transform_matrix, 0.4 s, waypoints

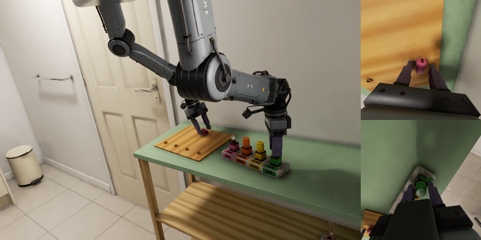R 387 -131 86, 0 -1 -100, -60 -80 1, 38. L 381 292 34, 15 -27 -95, 98 -5 17, 43. Base. Camera -231 -683 538, 42 83 -36, 86 -50 -14
right matrix: 0.802 -0.597 -0.002 0.387 -0.597 -0.802 -0.007 -0.131 0.002 0.007 -1.000 0.086; gripper: 0.038
left matrix: 0.092 0.984 0.153 0.381 0.963 -0.048 -0.266 0.292 -0.254 0.172 -0.952 0.034; gripper: 0.043
base: 0.000 0.000 0.000

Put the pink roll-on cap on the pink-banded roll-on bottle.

right matrix: 0.968 0.250 0.002 0.388 0.250 -0.968 0.000 -0.131 0.002 0.001 -1.000 0.086
left matrix: 0.089 0.984 0.153 0.381 0.963 -0.046 -0.264 0.292 -0.253 0.171 -0.952 0.031; gripper: 0.000
